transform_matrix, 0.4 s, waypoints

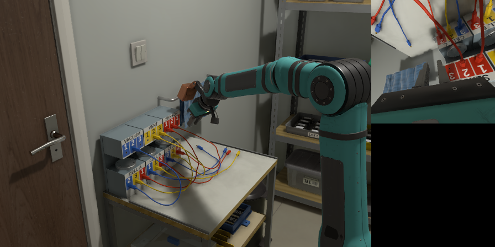R 820 -98 185, 61 4 -79, -6 100 1, 20. Base. Camera -283 763 769, 74 -55 -39, -61 -79 -2
matrix: -0.791 -0.060 0.608 0.820 -0.044 0.998 0.041 -0.098 -0.610 0.006 -0.793 0.185; gripper: 0.020
base: 0.000 0.000 0.000

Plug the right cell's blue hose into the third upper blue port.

matrix: -0.777 0.067 0.626 0.886 0.049 0.998 -0.046 -0.194 -0.628 -0.006 -0.778 0.108
